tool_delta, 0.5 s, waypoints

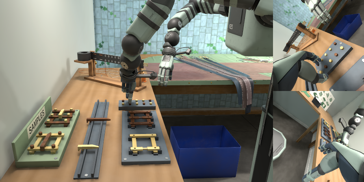R 144 332 1064, 1 100 0, -38 1 -92, 81, tips 13 -10 103, 18 89 104, 3 90 105, -11 90 102. L -25 352 895, -6 100 0, 8 0 -100, 41, tips 12 -15 105, 20 -69 105, 5 -68 105, -8 -34 55. Base. Camera 399, 0 34 94, 100 -1 0

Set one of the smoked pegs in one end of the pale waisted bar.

R500500500 L474456507500507504477t500491500i500515500m500514500r500500500 B500500500
